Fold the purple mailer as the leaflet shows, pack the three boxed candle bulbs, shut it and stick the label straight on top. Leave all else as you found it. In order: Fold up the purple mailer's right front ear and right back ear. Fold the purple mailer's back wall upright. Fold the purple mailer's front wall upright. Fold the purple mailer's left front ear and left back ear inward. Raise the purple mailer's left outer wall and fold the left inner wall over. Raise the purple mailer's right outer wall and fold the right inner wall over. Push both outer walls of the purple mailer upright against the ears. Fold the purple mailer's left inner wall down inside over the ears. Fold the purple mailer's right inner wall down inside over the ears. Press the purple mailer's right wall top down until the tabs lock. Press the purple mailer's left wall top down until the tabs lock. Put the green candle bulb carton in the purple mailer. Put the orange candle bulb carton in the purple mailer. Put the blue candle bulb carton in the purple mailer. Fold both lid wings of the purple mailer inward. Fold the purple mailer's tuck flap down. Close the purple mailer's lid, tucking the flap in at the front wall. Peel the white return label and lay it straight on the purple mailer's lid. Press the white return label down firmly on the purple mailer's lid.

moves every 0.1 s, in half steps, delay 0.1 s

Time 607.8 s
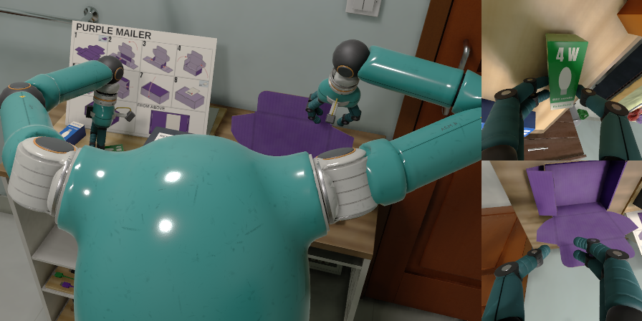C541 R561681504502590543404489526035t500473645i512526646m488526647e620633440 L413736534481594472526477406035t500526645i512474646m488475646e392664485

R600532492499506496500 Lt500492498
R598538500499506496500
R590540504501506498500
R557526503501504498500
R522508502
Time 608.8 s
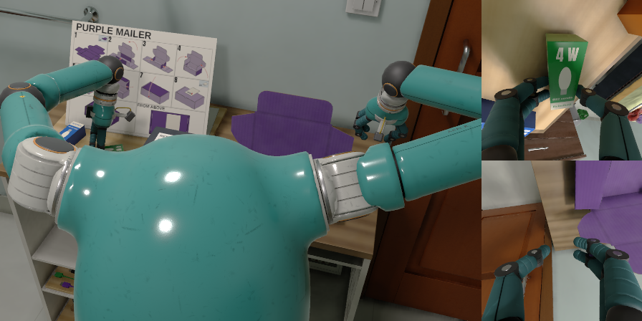C541 R587691504507590543405492531035t500473645i512526646m488526647e622621417 L413736534481594472526477406035t500526645i512474646m488475647e392664485

Lt500502500i500498500m500498500
Lt500503500i500496500m500496500
Lt500504500i500495500m500495500
Lt500506500i500495500m500494500
hold
hold
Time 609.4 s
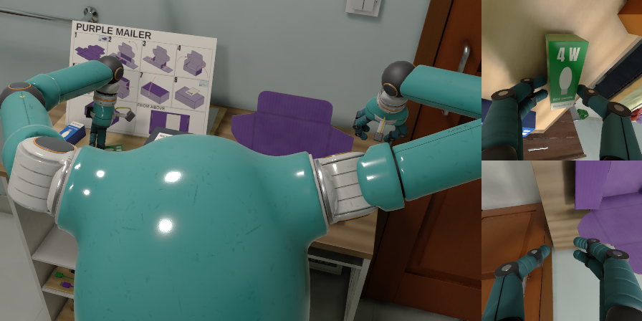C541 R587691504507590543405492531035t500473645i512526646m488526647e622621417 L413736534481594472526477406045t500531645i512469647m488470647e392664485

hold
hold
L500498500
L502494501
L501478502
L503458505
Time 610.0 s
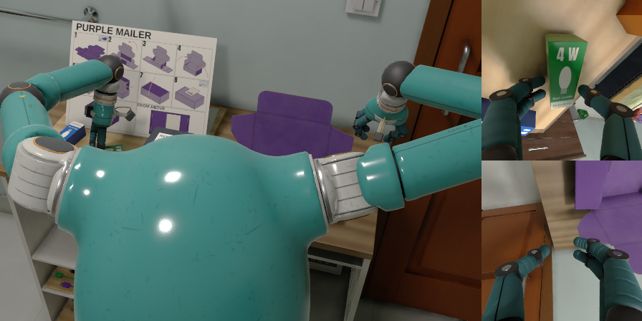C541 R587691504507590543405492531035t500473645i512526646m488526647e622621417 L414735534481594472526477406050t500534645i512467647m488467647e392664485

L504436507
L508420508e498456506
L508412510e500450506
L510414509500502500500e503452505
L524434504502514499500e505458504
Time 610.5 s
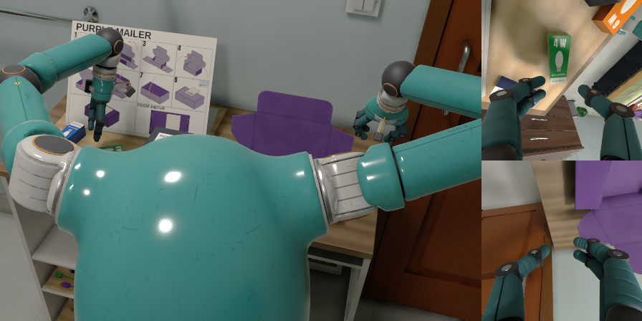C541 R587691504507590543405492531035t500473645i512526646m488526647e622621417 L415715536480594472525478406050t500534645i512467647m488467647e392655486

L537454502505528495500e503462503
L546468500505534495500e505470504
L546472500505534495500
L545470502507536496500
L543470501507536498500
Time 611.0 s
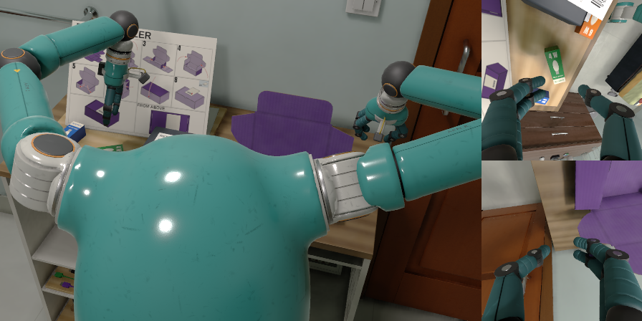C541 R587691504507590543405492531035t500473645i512526646m488526647e622621417 L425704537478596483499482402050t500534645i512467647m488467647e393646487

L546472500505536497500
L548472499505536497500
L548472499505536497500
L546474500504532499500
L529484500502520499500
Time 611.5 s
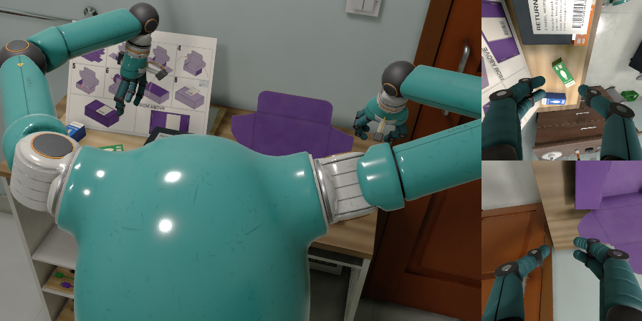C541 R587691504507590543405492531035t500473645i512526646m488526647e622621417 L437696537476597496466487407050t500534645i512467647m488467647e396642488

hold
hold
hold
L500500500 B499499499
B495495493
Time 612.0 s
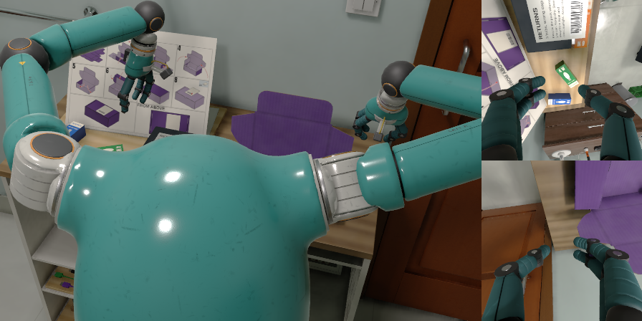C541 R587691504507590543405492531035t500473645i512526646m488526647e622621417 L440695537476597498461488409050t500534645i512467647m488467647e397641489

B486488481
B477480468
B470475459
B466472454
B467472455
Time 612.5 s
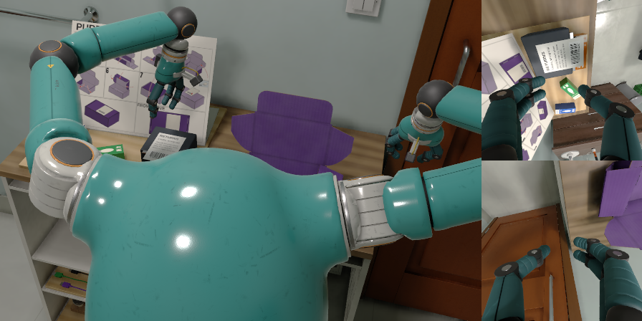C541 R606691482511590542409492541035t500473645i512526646m488526647e630621397 L463695530476597500452488413050t500534645i512467647m488467647e412641487

B471476460
B479482471
B488490484
hold
L496504507
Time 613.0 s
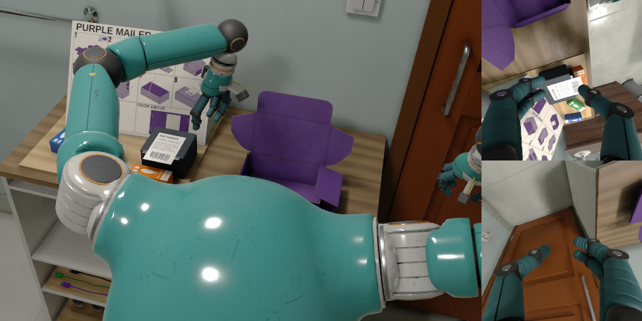C541 R623691455515590541414492550035t500473645i512526646m488526647e639620364 L487695519476597503443488419050t500534645i512467647m488467647e435641482

hold
hold
hold
hold
hold
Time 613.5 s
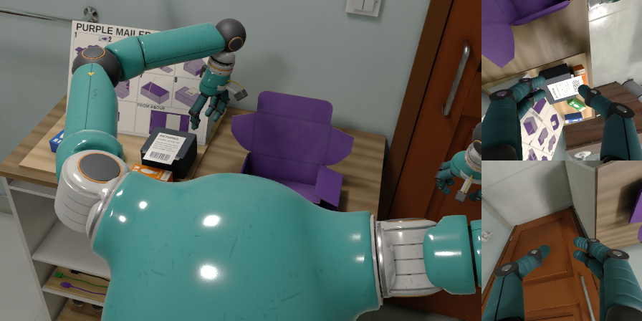C541 R623691457515590541414492550035t500473645i512526646m488526647e638621365 L486695520476597503443488419050t500534645i512467647m488467647e434641482

hold
R487510511501492511500t500491500i500509500m500509500 L514506494502516499500t500495500i500505500m500505500
R475522524502486523500t500490500i500510500m500510500 L529510485505530497500
R466532534503484528500t500491500 L540516482505536495500t500495500i500505500m500505500
R458538540505482528500 L544520483505536495500t500495500i500505500m500506500
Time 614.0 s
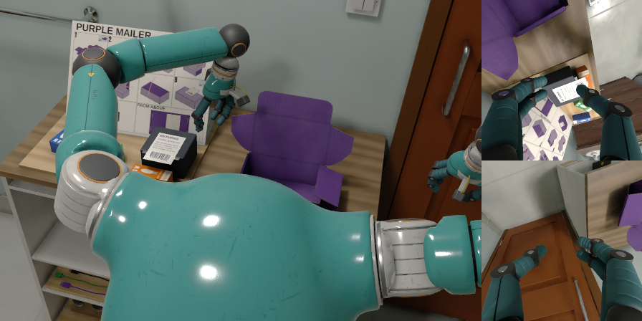C541 R619694460503591542412483544049t500466645i512533646m488533647e639622366 L490697518478597508432491427043t500531645i512470647m488471647e434642482

R452542545505482528500 L544522483505536495500t500495500i500505500m500506500
R450542546505484528500 L542522483505538495500t500495500i500505500m500506500
R450542546505484528500 L542522484505538495500t500495500i500505500m500506500
R450544546503484526500 L544524485505536495500t500495500i500505500m500506500
R452544547503482526500 L544526485505536495500t500495500i500505500m500506500
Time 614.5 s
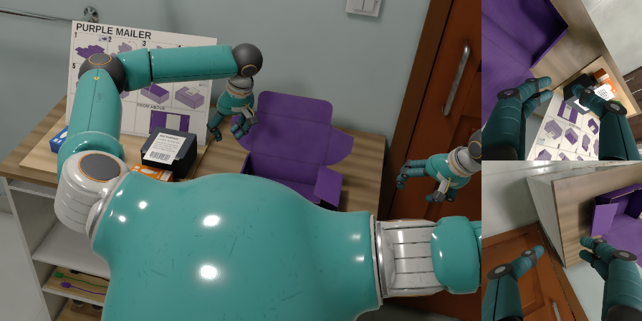C541 R605705472473586543414458529055t500463645i512536646m488535647e643635377 L502702514487597519411497455029t500524645i512477647m488478647e437645483

R451542549505482528500 L543526487505536497500t500495500i500505500m500506500
R452542547505484528500 L544526489505536497500t500495500i500505500m500506500
R454542546505484528500 L548530490504536495500t500495500i500505500m500506500
R454542546505484526500 L550532493504536495500t500495500i500505500m500506500e518514501
R454542546505484526500 L554534494504536495500t500495500i500505500m500506500e523514500
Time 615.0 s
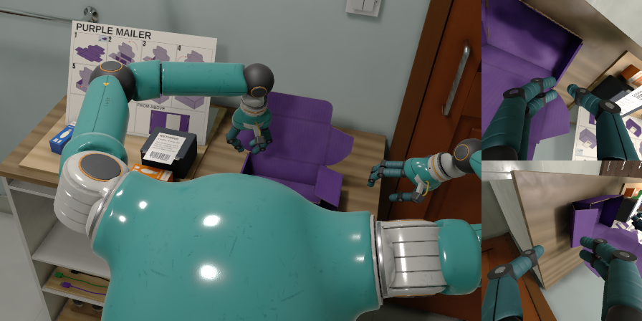C541 R591716485446574539424437514055t500463645i512536646m488535647e643655390 L514710511498597526401502487014t500516645i512484647m488487647e441649483

R455538544505484528500 L555532495505536495500t500495500i500505500m500506500
R458536540505484528500 L558534493504538495500t500495500i500505500m500506500
R465534536505484526500 L554532494504538495500t500495500i500505500m500505500
R471528531504484524500 L543528495505534495500t500495500i500505500
R483516518502490515500e476530529 L525516499503520497500t500495500i500505500
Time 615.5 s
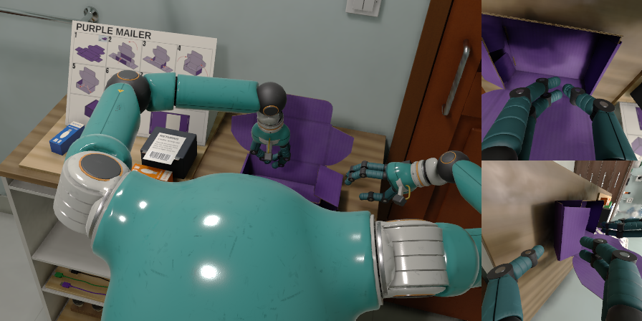C541 R580726496423556532441419501055t500463645i512536646m488535647e634676403 L529719510512595528402506521000t500509645i512491647m488494647e448654483

Re493504511 Lt500497499i500503499m500504499
R500500500 Lt500488494i500510496m500510495
Lt500479487i500517491m500518490
R498502499 L498506499500500500500t500477486i500518490m500518489
R489508501501500504500 L498524501t500485491i500511494m500513493
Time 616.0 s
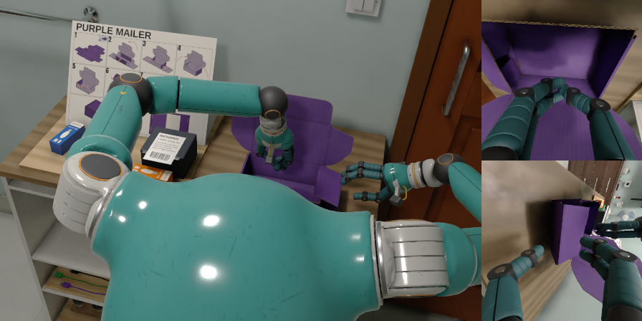C541 R578727497420552530445417499055t500463645i512536646m488535647e631680407 L531720509514595528404507527000t500502643i512498645m488498645e449656483

R479514502502500507500 L498546501t500493497i500505498m500507497
R472520505502500507500 L498562499t500500499i500499500m500501499
R471516507502500507500 L499564502t500503501i500497501m500499500
R471514509 L500558500m500499500
R471510509501498504500 L500550500
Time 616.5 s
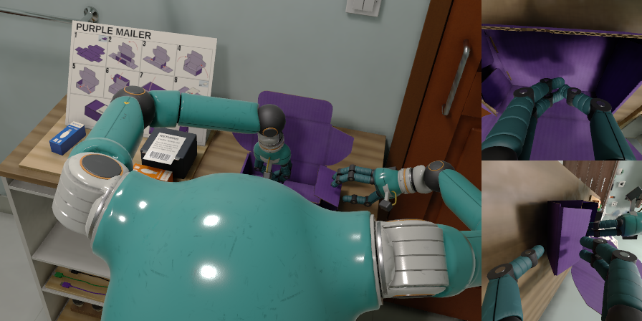C541 R572731498417547530450414498055t500463645i512536646m488535647e628684408 L531733510514595528404507527000t500504644i512496645m488497646e450663482

R473506507 L498538499
R478506504 L500528500
R484504504 L500520500
R484506504501502498500 L500518500i500501500e502504501
R482500505497502489500 L498514499i500500501
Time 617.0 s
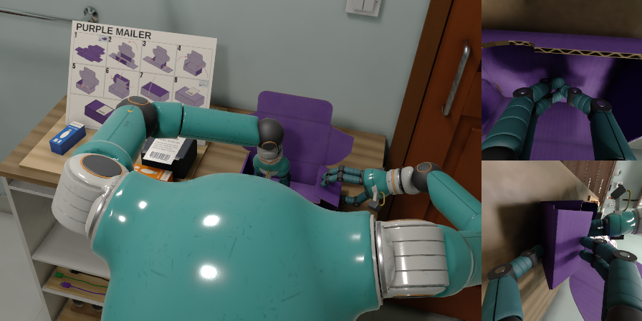C541 R566732500416546530451413497055t500463645i512536646m488535647e625687410 L531741510515595528404507527000t500505644i512496645m488497646e451668480

R480494505494504478500e514458516
R481488509493506471500e516442523
R479490507492506469500
R478496506490504468500
R479494507492504469500
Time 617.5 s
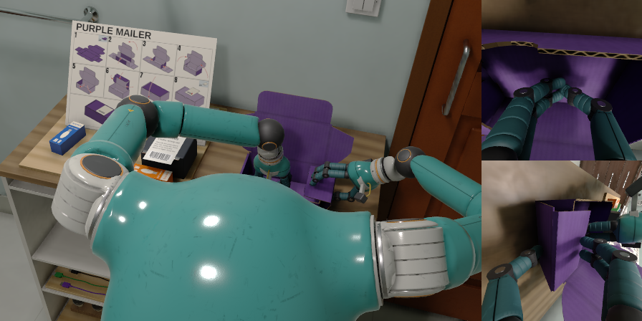C541 R561731501430565530433426504056t500463645i512536646m488535647e628678415 L532741510515595528404507527000t500505644i512497644m488497646e451667480

R479496507493506471500
R481498507493506473500 Li500498502m500501500
R484500506493504479500
R488500505496502484500
hold
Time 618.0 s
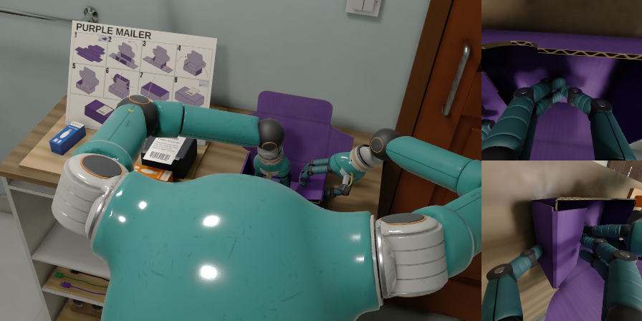C541 R557732502449581528418444511056t500462645i512536646m488535647e625667424 L532741510515595528404507527000t500505644i512497644m488497646e451667480

Rt500502500
R499500502
hold
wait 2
R497508503496504484500t500501500i500492501m500492500 L494516500
R495516503493506471500i500488501m500488500 L495520503
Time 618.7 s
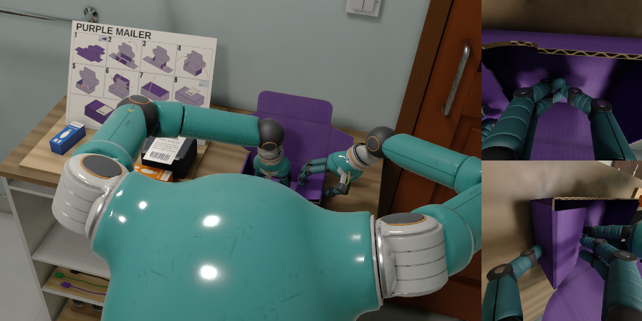C541 R556732503452583528416447512056t500462645i512536646m488535647e625666425 L532741510515595528404507527000t500505644i512497644m488497646e451667480

R495516505494506467500t500499500m500488500e472472540 L493520502i500497502
R499516504496506470500t500506499i500498499m500497499
R499512504496504476500i500501499
R501510502495504480500t500510499i500499499m500499499 Lt500500499
R501508502497504482500i500497499 Lt500490494i500505499m500509495
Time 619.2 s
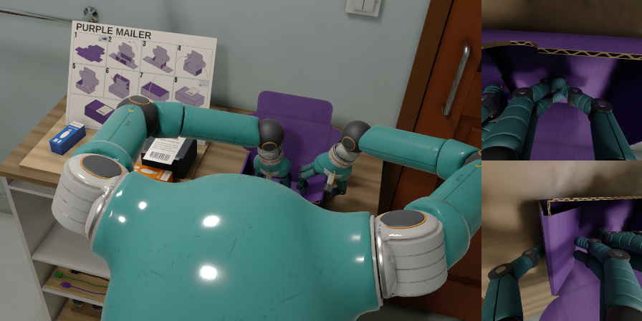C541 R556736503476594525406471518043t500466645i512527646m488526646e618661434 L532742510515595528404508527000t500505644i512498643m488497646e452668480

R501508502498504483500t500507499i500496499m500496499 Lt500479487i500513494m500517490
R501508502498502485500t500507499i500495499m500495499 Lt500474483i500518491m500521487
R504508501499502487500t500507499i500494499m500495499 Li500517492
R504506501t500507499i500494500m500495500 Lt500478485m500519489
R502504501502500499500t500507499i500494500m500495500 Lt500479486
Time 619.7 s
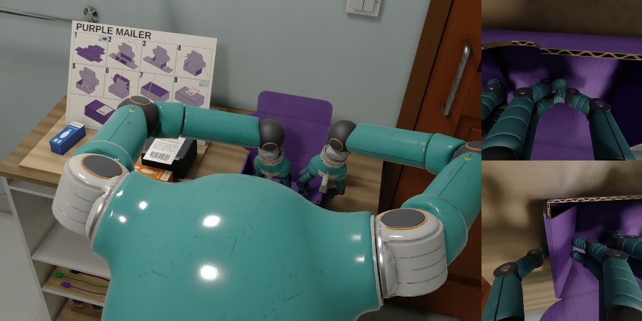C541 R557738503490596525404484521029t500475644i512522645m488521645e614659438 L532742510515595528404508527000t500500641i512499642m488500644e452668480

Rt500508498i500493499m500494499 Lt500479486i500517492
Rt500508498i500492498m500494499 Lt500481488i500514494m500516491
Rt500509498i500492498m500493499 Lt500487492i500509497m500512494
Rt500509498i500493498m500494499 L494516500t500492496i500504500m500507497
R498500501500500500500t500510498i500494499m500494499 Lt500498499i500499502m500502499
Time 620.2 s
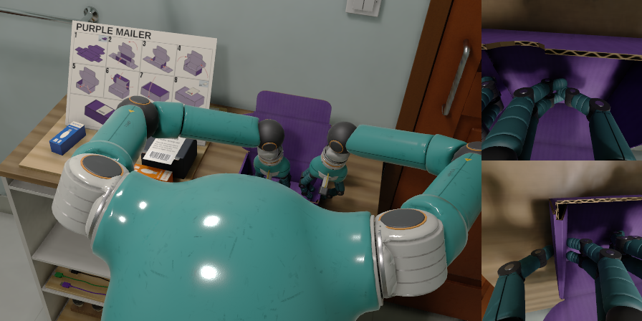C541 R558738503490596525404484521015t500481643i512514644m488513644e614660438 L532742510515595528404507527000t500501642i512500642m488500645e452668480

Rt500511497i500494499m500494499 Lt500504501i500494504m500497501
Rt500507499i500499501m500498500 Lt500504501m500497501
Rt500503499m500501501 Lt500497498i500499502m500503498
Rt500501500i500503501m500504501 Lt500485491i500507498m500512493
Rt500499500i500503501m500504501 Lt500475484i500515493m500520488
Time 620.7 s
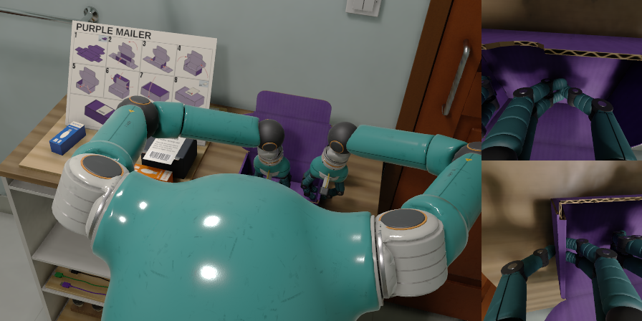C541 R558738503491596525404485522009t500483644i512510644m488510644e614660438 L532742510515595528404507527000t500504643i512499642m488499645e452668480

Ri500504501m500504501
Rt500499500i500503501m500503501
Lt500479486i500515494
Rt500500501
Ri500501501m500501501 Lt500479486m500518489
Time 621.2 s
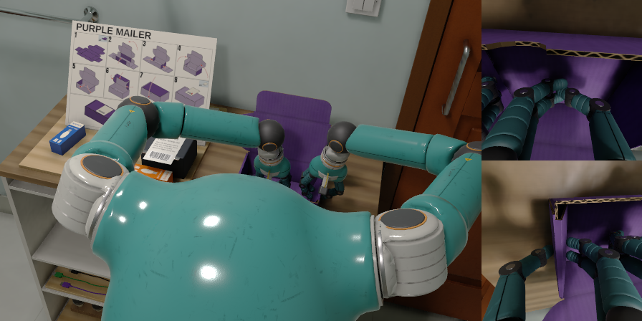C541 R558738503490596526404485521017t500480644i512515646m488514645e614660438 L532742510515595528404507527000t500500641i512500641m488501644e452668480

Rt500500501 Lt500480486m500518490
Rm500501501 Lt500483489i500511496m500514492
Lt500489493i500506498m500510495
Lt500495497i500502501m500505498
R498504499504502495500t500510496i500493497m500494497 Lt500501500i500497503m500500501
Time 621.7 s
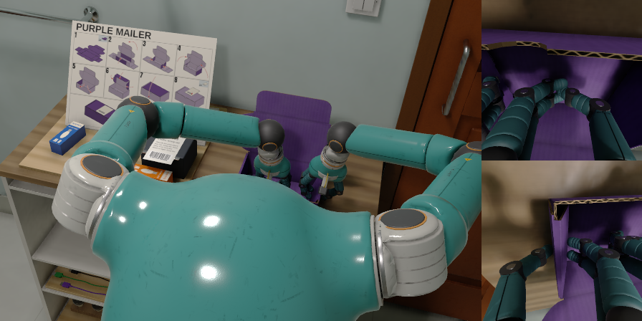C541 R558738503490596526404484521020t500479646i512516647m488515647e614660438 L532742510515595528404507527000t500501642i512500641m488500644e452668480

R499506498510504486500t500520491i500485494m500486494 Lt500505502i500493505m500496502
R499506498515504483500t500528486i500479491m500480491
R498502499516502486500i500484492 Lt500503501i500492505
R498500499515502490500t500523488i500488495m500487494 Lt500495498i500497503m500503498
R501500498517502490500t500523488m500486494 Lt500484491i500506498m500512493
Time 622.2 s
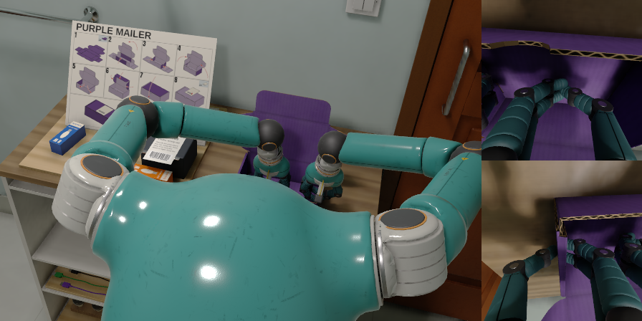C541 R558739502502593536403493523001t500487643i512505642m488505643e613660439 L531742510515595528404507527000t500505643i512501641m488498646e452668480

R503502497519502493500t500523488i500488495m500485493 Lt500476484i500513494m500520488
R505504497519500493500i500487495m500484492 Lt500477484
R507506498518500495500t500523487i500486494m500482491e506506493 Lt500479486i500513494
R507506498518500495500 Lt500479486i500513494
R505506497514502495500
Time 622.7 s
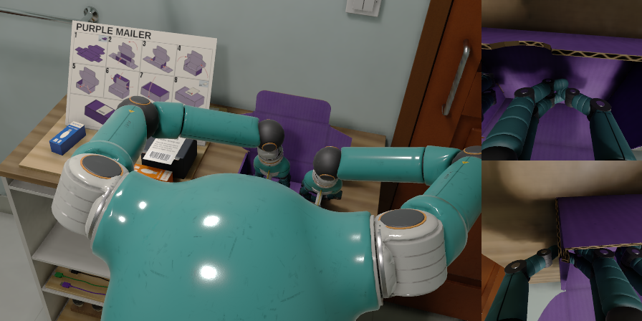C541 R559739502507586550403495522000t500489642i512507643m488507644e614662437 L532742510515595528404507527000t500500641i512501641m488501644e452668480

Rt500522488i500484493m500480489 Li500514494
Lt500479486m500518489
Lt500482489i500511496m500515491
Rm500479488 Lt500488493i500506499m500510494
Lt500494496i500501501m500505497
Lt500500499i500497504m500501500
L494500500t500505502i500492505m500496502
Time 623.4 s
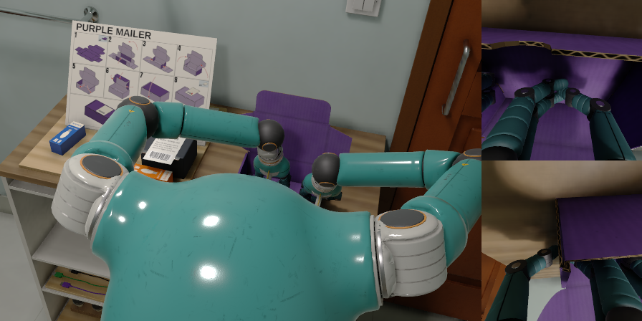C541 R559739502508584554403495523000t500490643i512507644m488507645e615663437 L532742510515595528404507527000t500502642i512501641m488500645e452668480

Rt500521489i500485494m500478487 L494480500t500504502
L494452500t500504501i500493504
L494426500
R504504499 L496420501498502493500
L499428502492504485500t500502501
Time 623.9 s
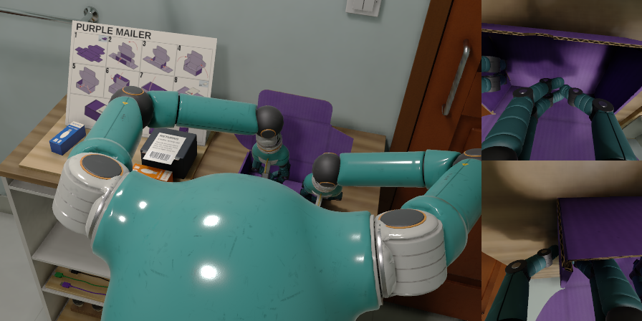C541 R559739502509584554403495523000t500489643i512507644m488506644e615663437 L530730510515595528404507527000t500506643i512495646m488497646e449663482

L503446503487506478500t500499500i500501500m500500499
L510464501485508473500t500488494i500510495m500509495
Rm500478486 L514478502481508470500t500478486i500519490m500518490
L518482503482508468500t500477484i500520488m500520488
L522486502484508469500t500485490i500513493m500514492e477518494
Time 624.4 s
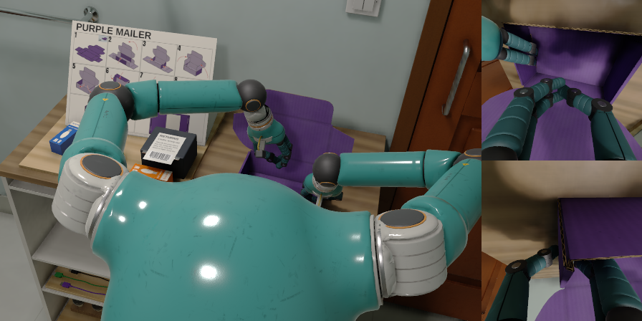C541 R559739502509584554403495523000t500489643i512507644m488506644e615663436 L533718510538592514410532530000t500501641i512498644m488499645e439660482

L527490501484508469500t500493496i500507497m500507497
L531496500482506468500t500499500i500501500m500502500
Rt500521489m500477485 L538506498481508470500t500505502i500497502m500497502
L546510498483508470500t500507503i500495502m500496502
L551514497484508469500t500506502
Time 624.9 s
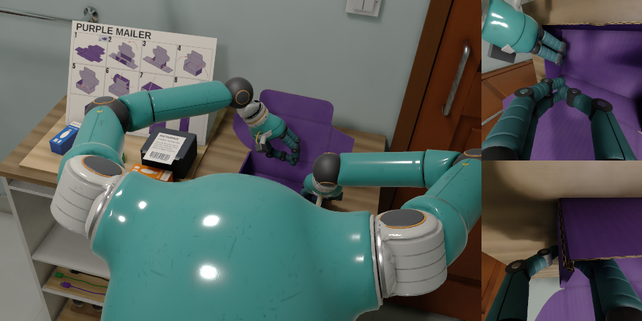C541 R559739502509584554403496523000t500489643i512507644m488506644e615663436 L542716509563578497426561529000t500503641i512497645m488498646e437668480

L553520496485506471500m500497501
L555526495488504476500i500499500
L552528493492504485500t500493497i500506497m500505497
L543528493t500482491i500515493m500515492
Rt500520489i500486494m500476484 L528520495t500474484i500521488m500522487
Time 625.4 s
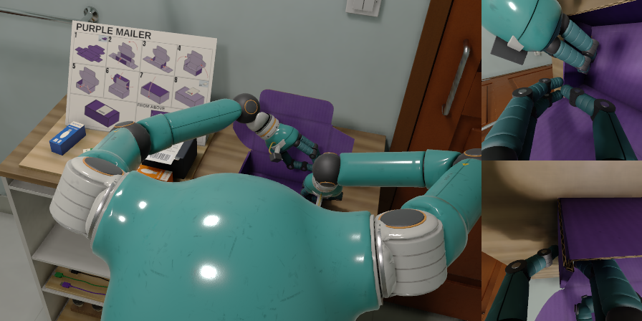C541 R559739502509584554403496523000t500489643i512507644m488506644e615663436 L556721508577562485442577524000t500505642i512496645m488497646e447681476

L513510497t500480488i500516491m500517490
Lt500488493i500510495m500511494
Lt500496498i500504498m500505498
Lt500502501i500499501m500500501
L502504499t500507503i500495502m500496502
L509508496
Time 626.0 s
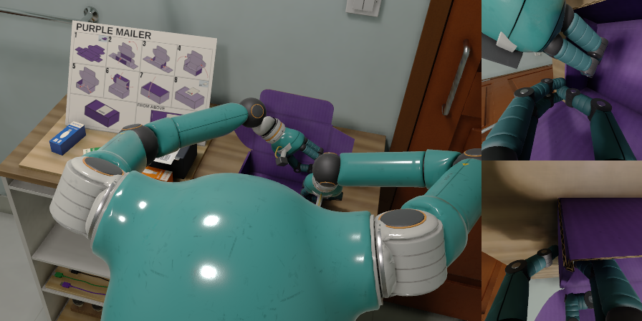C541 R559739502509584554403496523000t500489643i512507644m488506644e615663436 L559723508577563485441577524000t500501641i512498645m488499645e451682475

L509512496m500497501
Rt500520490i500487495m500475483 L504512499
L499516502t500501500i500501500m500499500
L498522501t500491494i500510495m500509495
L497526503t500483489i500519490m500518490
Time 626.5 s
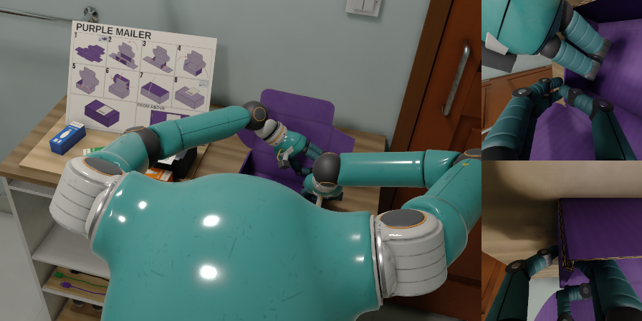C541 R559739502509584554403496523000t500489643i512507644m488506644e615663436 L560725507577562485442578525000t500503641i512494646m488495647e453683474

L498526501t500482489i500521489m500523488
L494532500t500487493i500518491m500519491
L491538502t500492496i500514493m500516493
Rm500475482 L491540502t500496499i500512495m500513495e499508498
Lt500499501i500510497m500511496
